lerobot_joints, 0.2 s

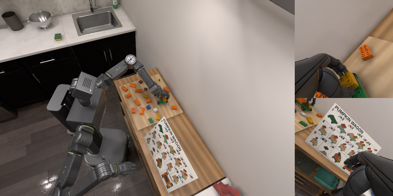R joints 123 100 -91 131 -79 81 -170, 360 -339 1061, 0 0 -100, 91 42 0, 81, tips 13 -10 103, 18 89 104, 3 90 105, -11 90 102, -24 88 86. L joints 107 53 -122 104 54 -61 86, 582 288 889, 3 1 -100, -93 -37 -4, 26, tips 13 -20 104, 20 -58 105, 5 -59 105, -8 -35 47, -18 -35 43. Torso joints 650. Base. Camera 480 -497 2068, -4 55 -83, 99 10 2
{"right_j1.pos": 123.4, "right_j2.pos": 99.6, "right_j3.pos": -91.3, "right_j4.pos": 130.8, "right_j5.pos": -78.5, "right_j6.pos": 80.5, "right_j7.pos": -170.3, "right_grip.pos": 100, "right_thumb_x.pos": 12.6, "right_thumb_y.pos": -10.4, "right_thumb_z.pos": 103.3, "right_index_x.pos": 17.7, "right_index_y.pos": 89.0, "right_index_z.pos": 104.3, "right_middle_x.pos": 3.3, "right_middle_y.pos": 89.6, "right_middle_z.pos": 105.3, "right_ring_x.pos": -10.5, "right_ring_y.pos": 89.9, "right_ring_z.pos": 102.2, "right_little_x.pos": -23.7, "right_little_y.pos": 87.8, "right_little_z.pos": 85.8, "left_j1.pos": 107.4, "left_j2.pos": 53.3, "left_j3.pos": -121.7, "left_j4.pos": 103.7, "left_j5.pos": 54.3, "left_j6.pos": -61.5, "left_j7.pos": 86.1, "left_grip.pos": 33, "left_thumb_x.pos": 12.9, "left_thumb_y.pos": -19.5, "left_thumb_z.pos": 104.1, "left_index_x.pos": 20.0, "left_index_y.pos": -58.3, "left_index_z.pos": 105.4, "left_middle_x.pos": 5.5, "left_middle_y.pos": -58.8, "left_middle_z.pos": 104.8, "left_ring_x.pos": -8.0, "left_ring_y.pos": -35.3, "left_ring_z.pos": 46.9, "left_little_x.pos": -18.4, "left_little_y.pos": -35.2, "left_little_z.pos": 42.7, "t1.pos": 650.2, "forward.pos": 0.0, "left.pos": 0.0, "turn_left.pos": 0.0}

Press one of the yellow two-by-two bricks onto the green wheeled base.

{"right_j1.pos": 123.4, "right_j2.pos": 99.6, "right_j3.pos": -91.3, "right_j4.pos": 130.8, "right_j5.pos": -78.5, "right_j6.pos": 80.5, "right_j7.pos": -170.3, "right_grip.pos": 100, "right_thumb_x.pos": 12.5, "right_thumb_y.pos": -10.3, "right_thumb_z.pos": 103.3, "right_index_x.pos": 17.8, "right_index_y.pos": 89.0, "right_index_z.pos": 104.3, "right_middle_x.pos": 3.3, "right_middle_y.pos": 89.6, "right_middle_z.pos": 105.3, "right_ring_x.pos": -10.6, "right_ring_y.pos": 89.9, "right_ring_z.pos": 102.2, "right_little_x.pos": -23.7, "right_little_y.pos": 87.8, "right_little_z.pos": 85.8, "left_j1.pos": 106.5, "left_j2.pos": 53.4, "left_j3.pos": -121.7, "left_j4.pos": 103.5, "left_j5.pos": 53.7, "left_j6.pos": -60.8, "left_j7.pos": 86.8, "left_grip.pos": 15, "left_thumb_x.pos": 15.1, "left_thumb_y.pos": -38.6, "left_thumb_z.pos": 98.4, "left_index_x.pos": 19.0, "left_index_y.pos": -47.2, "left_index_z.pos": 102.5, "left_middle_x.pos": 4.5, "left_middle_y.pos": -50.8, "left_middle_z.pos": 102.1, "left_ring_x.pos": -8.1, "left_ring_y.pos": -34.5, "left_ring_z.pos": 47.5, "left_little_x.pos": -18.2, "left_little_y.pos": -35.3, "left_little_z.pos": 42.8, "t1.pos": 650.2, "forward.pos": 0.0, "left.pos": -0.1, "turn_left.pos": 0.0}
